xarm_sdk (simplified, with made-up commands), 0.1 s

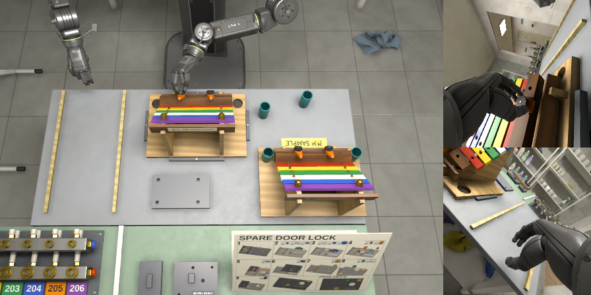R 449 -374 90, 10 0 -100, 98 20 10, 30, tips 13 18 104, 20 61 105, 5 61 106, -8 34 56, -18 33 50. L 507 -51 95, 77 0 -64, -48 67 -57, 16, tips 15 -25 104, 20 -54 105, 5 -52 105, -8 -35 47, -18 -35 43. Base. Camera 1126 77 1246, -34 1 -94, 1 100 0
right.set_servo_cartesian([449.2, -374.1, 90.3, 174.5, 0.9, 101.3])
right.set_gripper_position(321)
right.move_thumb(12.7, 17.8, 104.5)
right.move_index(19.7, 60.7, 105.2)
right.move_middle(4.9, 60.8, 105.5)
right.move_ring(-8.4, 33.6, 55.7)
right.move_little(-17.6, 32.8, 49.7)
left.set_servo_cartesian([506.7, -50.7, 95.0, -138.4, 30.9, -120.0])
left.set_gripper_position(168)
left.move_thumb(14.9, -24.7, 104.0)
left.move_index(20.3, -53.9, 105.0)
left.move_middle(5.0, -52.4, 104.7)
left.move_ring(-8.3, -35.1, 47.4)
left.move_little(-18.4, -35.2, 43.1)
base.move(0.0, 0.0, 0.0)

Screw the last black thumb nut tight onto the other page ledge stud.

right.set_servo_cartesian([449.1, -373.9, 90.4, 174.5, 0.9, 101.3])
right.set_gripper_position(319)
right.move_thumb(12.9, 17.9, 104.1)
right.move_index(19.6, 59.9, 105.2)
right.move_ring(-8.5, 33.3, 55.4)
right.move_little(-18.1, 32.8, 49.2)
left.set_servo_cartesian([506.1, -51.0, 95.7, -138.3, 30.8, -119.7])
left.set_gripper_position(26)
left.move_thumb(14.9, -27.2, 103.5)
left.move_index(19.8, -53.0, 105.0)
left.move_middle(4.4, -51.4, 104.2)
left.move_ring(-8.3, -35.2, 47.3)
left.move_little(-18.0, -34.8, 43.4)
base.move(0.1, 0.0, 0.0)
